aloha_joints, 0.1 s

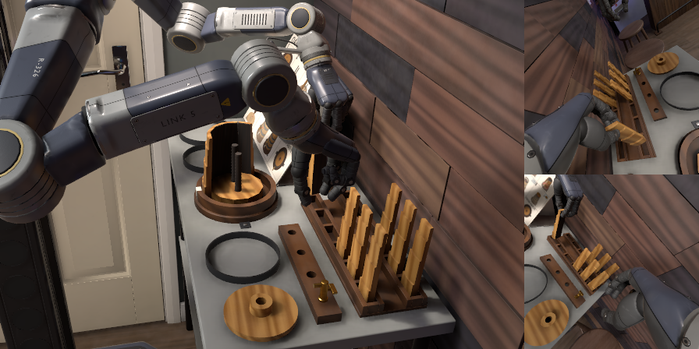R joints 102 57 -85 110 71 -69 -18, 398 -371 274, 0 0 -100, 94 34 0, 26, tips 15 26 124, 24 67 125, 6 67 125, -10 40 66, -21 39 59. L joints 13 48 -57 70 61 -69 -40, 522 -34 203, 0 0 -100, -24 97 0, 5, tips 14 -35 124, 23 -54 126, 6 -55 125, -10 -43 56, -22 -42 51. Torso joints 789. Base. Camera 149 -1027 703, 21 84 -50, 97 -23 3
[0.232, 0.833, -0.988, 1.215, 1.071, -1.201, -0.696, 0.05, 0.014, -0.035, 0.124, 0.023, -0.054, 0.126, 0.006, -0.055, 0.125, -0.010, -0.043, 0.056, -0.022, -0.042, 0.051, 1.788, 0.993, -1.485, 1.922, 1.236, -1.211, -0.317, 0.27, 0.015, 0.026, 0.124, 0.024, 0.067, 0.125, 0.006, 0.067, 0.125, -0.010, 0.040, 0.066, -0.021, 0.039, 0.059, 0.789, 0.000, 0.000, 0.000]

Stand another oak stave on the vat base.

[0.259, 0.841, -0.987, 1.202, 1.163, -1.281, -0.879, 0.00, 0.017, -0.052, 0.118, 0.021, -0.045, 0.122, 0.005, -0.048, 0.121, -0.010, -0.042, 0.056, -0.022, -0.042, 0.051, 1.788, 0.993, -1.485, 1.922, 1.236, -1.211, -0.317, 0.27, 0.015, 0.027, 0.124, 0.024, 0.067, 0.125, 0.006, 0.067, 0.125, -0.010, 0.040, 0.066, -0.021, 0.039, 0.060, 0.789, 0.000, 0.000, 0.000]
